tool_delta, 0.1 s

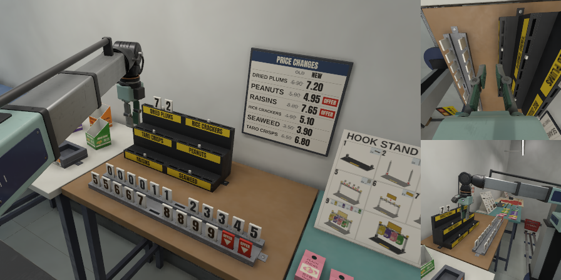R -242 418 912, 0 100 0, 50 0 87, 20. Base. Camera 612, 2 46 89, 100 -5 0

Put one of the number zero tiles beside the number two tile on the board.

R511444548500500500500 B500500500
